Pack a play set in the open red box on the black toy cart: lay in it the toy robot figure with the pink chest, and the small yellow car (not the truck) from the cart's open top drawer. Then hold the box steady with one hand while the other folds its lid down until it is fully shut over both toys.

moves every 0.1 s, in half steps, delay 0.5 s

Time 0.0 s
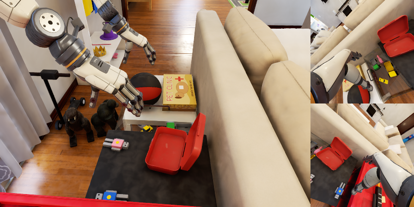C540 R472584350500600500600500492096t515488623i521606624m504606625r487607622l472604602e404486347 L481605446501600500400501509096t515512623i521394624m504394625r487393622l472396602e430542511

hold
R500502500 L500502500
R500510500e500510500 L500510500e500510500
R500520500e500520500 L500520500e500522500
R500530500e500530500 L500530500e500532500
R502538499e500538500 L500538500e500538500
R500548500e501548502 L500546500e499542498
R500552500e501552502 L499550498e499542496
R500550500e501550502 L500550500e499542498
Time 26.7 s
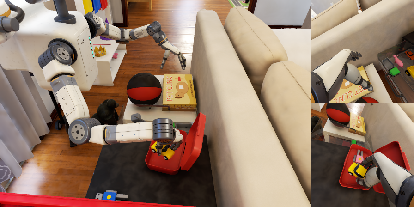C540 R504659375483598498549510587034t515521624i521571626m504569625r487569621l472566609e441624366 L522642498498597474400501509096t515512623i521394624m504394625r487393622l472396602e450620554

R498534501500490500500
R498536501
R500536500t500511498i500493498r500499500
R500534500t500504500i500497500m500499500
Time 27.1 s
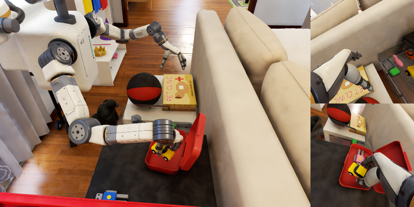C540 R504661375483598497546511588034t515521624i521571626m504569625r487569621l472566609e442624366 L522642498498597474400501509096t515512623i521394624m504394625r487393622l472396602e450620554

R500528500t500499500i500501500m500501500r500501500l500501500
R500516500t500497500i500503500m500504500r500503500l500504500
Rt500497500i500504500m500504500r500504500l500505500
Rm500504500
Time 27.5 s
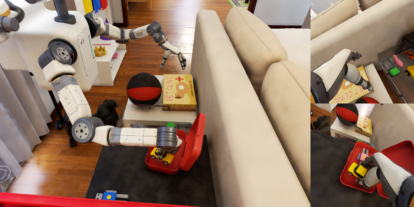C540 R503669375482598496537510592034t515521624i521571626m504569625r487569621l472566609e443625368 L522642498498597474400501509096t515512623i521394624m504394625r487393622l472396602e450620554

Rr500502500
R500498500m500503501
R500474500m500503501
R500448500t500496500i500505500m500508501r500506500l500508500
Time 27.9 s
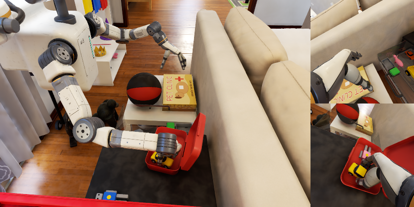C540 R504674375483598496537510592037t515519625i521572626m504570625r487570621l472567609e443626369 L522642498498597474400501509096t515512623i521394624m504394625r487393622l472396602e450620554

R500428500501508496500m500507500r500507500l501510500
R500422500502518493500m500505500
R496434499503534489500l500505500
R494452500503546484500l500503500 L499500496498500501500
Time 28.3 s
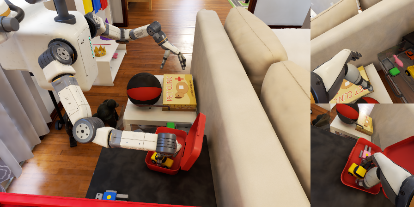C540 R503672375483598496537510592043t515517625i521575626m504574625r487574621l472571609e443626369 L522642498498597474400501509096t515512623i521394624m504394625r487393622l472396602e450620554

R493462498505550482500 L495504478494500500500
R493464498504550480500 L490512455488500502500
R492464500504552480500e441528506 L484518429484500503500
R492464502505552482500 L481522414480502502500
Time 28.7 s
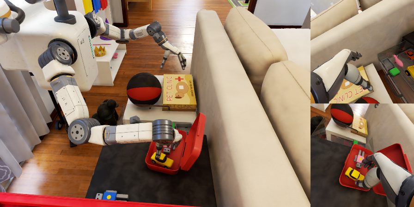C540 R504658375487599498547508588052t514513625i521580626m504581626r487580621l473581609e441624366 L522642498498597474400501509096t515512623i521394624m504394625r487393622l472396602e450620554

R494466502505550482500 L479524406475502501500
R494466500505550482500 L478524404475502501500
R492466502505550482500 L478524402476502503500
R495466504502550480500 L478526402476500503500
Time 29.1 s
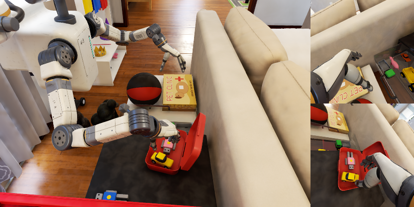C540 R503649375502600503576497564052t515513625i521580626m504581626r487581621l473583609e428628363 L521643491497595468400500509096t515512623i521394624m504394625r487393622l472396602e450623553

R499466503502550480500e490530537 L478526404476500503500
R506466505505550482500 L478524402475502501500
R528472508505544484500 L480524403475502501500
R550476514502536487500 L481526405476502503500
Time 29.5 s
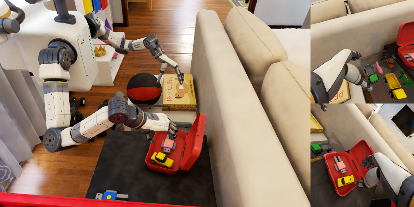C540 R502640375520598502595481525052t515513625i521580626m504581626r487581621l473583609e416635368 L515649467495586450401500511096t515512623i521394624m504394625r487393622l472396602e450634540

R570486516501522491500 L483532407478500503500
R584496515 L487536412480500502500
R591502516499502498500 L497548423485500500500e495512451
R585504517 L509554441494500500500e513500469
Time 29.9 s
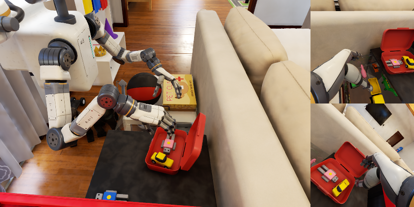C540 R504633376533594495594467489052t515513625i521580626m504581626r487581621l473583609e417641375 L511654444492575435401501512096t515512623i521394624m504394625r487393622l472396602e447643527

R572502515 L514548458e517496474
R551502509 L515538474e510498478
R526502504 L508520487e505500488
R509502501
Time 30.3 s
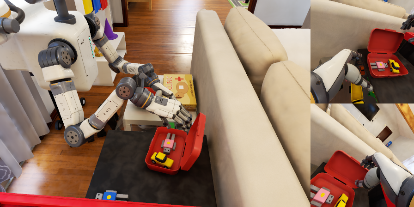C540 R522631380536593492591463479052t515513625i521580626m504581626r487581621l473583609e433640379 L508662425491565425401501513096t515512623i521394624m504394625r487393622l472396602e444647515

hold
L501500502
hold
R500500500
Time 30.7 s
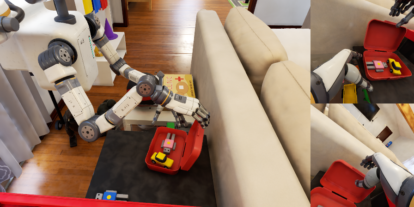C540 R534631382536593492590463479052t515513625i521580626m504581626r487581621l473583609e442637382 L511670418490564424401500513096t515512623i521394624m504394625r487393622l472396602e447647510

hold
L501500502
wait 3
R512516492 L508506491500502500500
R522532485 L516514483
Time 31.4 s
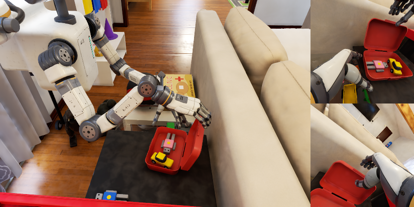C540 R534631382537593492590463479052t515513625i521580626m504581626r487581621l473583609e442637382 L511670418491565424401501513096t515512623i521394624m504394625r487393622l472396602e447647510

R521542485 L517514480500504500500
R510542493500500500500 L511510482
R502542499 L509504482
R496542501499500498500 L507502483
R478524505498498492500 L505500488
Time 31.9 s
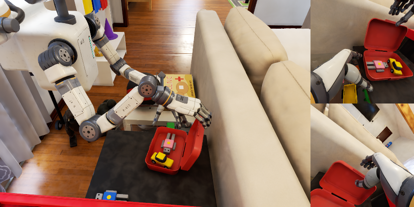C540 R535632381537593492590462479052t515513625i521580626m504581626r487581621l473583609e442637382 L511670417490564424401501513096t515512623i521394624m504394625r487393622l472396602e448646510

R457502509498494486500
R445490513496492480500
R443492512495492478500
R441498512497492476500i500499499
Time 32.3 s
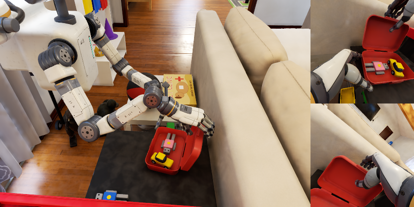C540 R537642379536593492591463479052t515513625i521580626m504581626r487581621l473583609e439639383 L514673413489564424401501515096t515512623i521394624m504394625r487393622l472396602e451645506

R442504514497492476500 L501500497
R442510514497492476500
R443514514497490478500t500497499i500503500m500503499r500503500l500503500 Li501500500
R445516517498488480500m500503500
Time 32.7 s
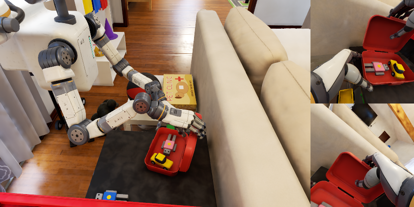C540 R530643381546589491587454484053t515513625i521581626m504581626r487581621l473583609e427644383 L515673412489564424401501515096t515512623i521394624m504394625r487393622l472396602e452645504

R450518520498488482500t501495500i500506501m500505500r500506500l500505500
R459528517500488487500i500504500
R469540514500486492500t500495500i500505500m500505500r500505500l500503500
R478548509500488500500t500495500i500505500m500505500r500505500l500503499 L501502497
